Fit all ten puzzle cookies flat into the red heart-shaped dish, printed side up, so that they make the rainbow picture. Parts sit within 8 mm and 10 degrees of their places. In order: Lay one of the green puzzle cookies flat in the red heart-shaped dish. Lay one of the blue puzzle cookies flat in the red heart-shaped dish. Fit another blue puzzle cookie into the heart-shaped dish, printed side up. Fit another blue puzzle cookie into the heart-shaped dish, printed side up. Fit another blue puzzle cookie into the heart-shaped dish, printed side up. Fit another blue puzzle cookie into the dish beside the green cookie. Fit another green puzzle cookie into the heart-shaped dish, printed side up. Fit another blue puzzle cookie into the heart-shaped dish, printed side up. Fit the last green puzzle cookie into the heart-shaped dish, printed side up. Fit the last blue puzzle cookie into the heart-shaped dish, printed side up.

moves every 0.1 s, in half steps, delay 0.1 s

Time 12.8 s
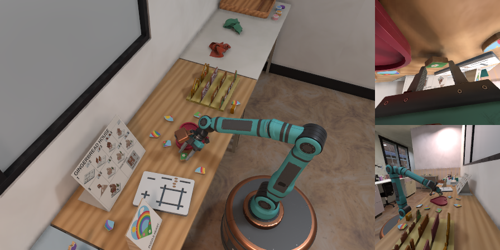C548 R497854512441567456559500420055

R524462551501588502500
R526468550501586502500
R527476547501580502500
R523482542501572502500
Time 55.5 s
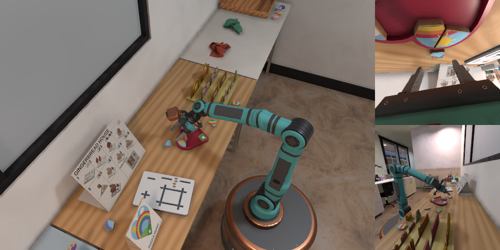C548 R482846541435568465548500412071

R448506469497416502500
R461512475497434502500
R474514481498454501500
R488510488498474501500
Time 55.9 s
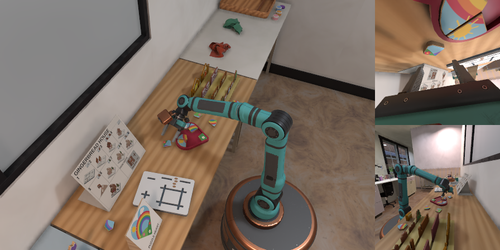C548 R473847537456567439581500442071

hold
R500500496
hold
hold
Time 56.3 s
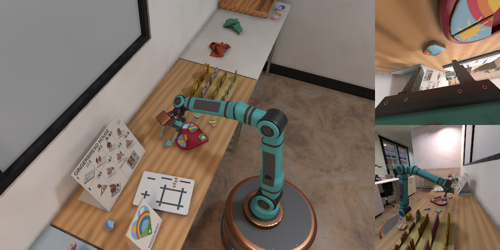C548 R472848536461566436586500448071

hold
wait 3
R501504497
R502514496
R502526496
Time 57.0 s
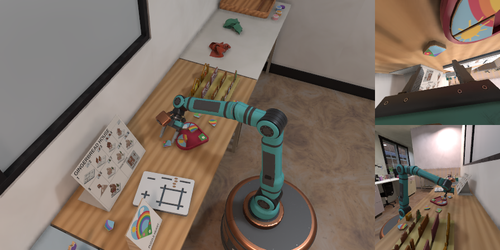C548 R472849536461566436586500448071

R502534499
R502534499
R502530499
R502522496
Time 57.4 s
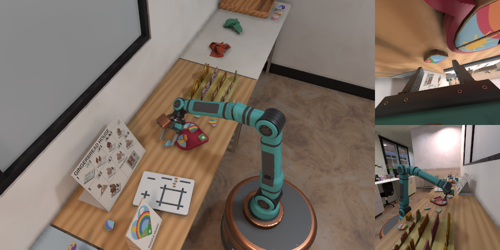C548 R472855536461566436586500448071

R501514497
hold
hold
hold
